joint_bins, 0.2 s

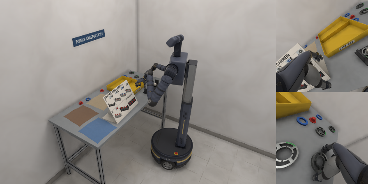R joints -4 33 20 87 35 -58 -5, 467 -532 15, 0 0 -100, 97 -26 0, 84, tips 15 -3 125, 24 96 126, 7 96 125, -10 40 66, -22 39 60. L joints 23 19 -47 135 7 -107 44, 400 59 184, 0 0 -100, -98 18 0, 82, tips 15 2 125, 23 -95 126, 6 -96 126, -10 -41 66, -22 -40 59. Torso joints 814. Base. Camera -130 1869 1246, 26 -82 -51, -95 -30 0

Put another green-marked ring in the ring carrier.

128 128 128 128 128 128 128 197 128 134 128 128 122 128 128 122 128 128 128 128 128 128 128 128 128 128 128 128 128 128 218 128 128 128 128 128 128 128 128 128 128 128 128 128 128 128 128 128 128 128
